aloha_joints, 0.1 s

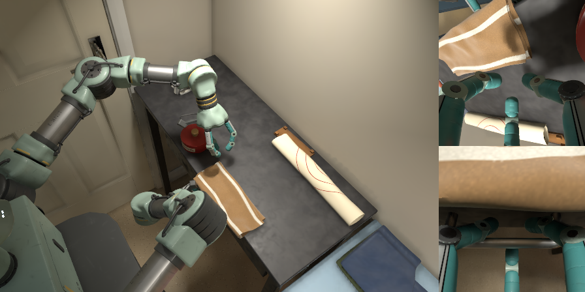R joints 103 -15 -131 108 -163 93 53, 503 90 750, 76 2 -65, -31 -87 -39, 38, tips 0 -27 147, 23 13 146, -23 14 146. L joints 109 31 -109 70 -73 85 102, 601 138 923, 0 -46 -89, -9 88 -46, 30, tips 0 23 147, 19 -11 147, -20 -11 147. Torso joints 220. Base. Camera 256 -357 1732, 34 50 -80, 84 -55 2
[1.899, 0.548, -1.911, 1.221, -1.276, 1.481, 1.772, 0.21, 0.000, 0.023, 0.147, 0.019, -0.011, 0.147, -0.020, -0.011, 0.147, 1.792, -0.259, -2.283, 1.879, -2.837, 1.617, 0.923, 0.27, 0.000, -0.027, 0.147, 0.023, 0.013, 0.146, -0.023, 0.014, 0.146, 0.220, 0.000, 0.000, 0.000]

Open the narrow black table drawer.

[1.898, 0.547, -1.911, 1.221, -1.276, 1.481, 1.772, 0.21, 0.000, 0.023, 0.147, 0.019, -0.011, 0.147, -0.020, -0.011, 0.147, 1.790, -0.261, -2.284, 1.878, -2.838, 1.619, 0.924, 0.22, 0.000, -0.023, 0.146, 0.019, 0.012, 0.146, -0.020, 0.012, 0.146, 0.220, 0.000, 0.000, 0.000]
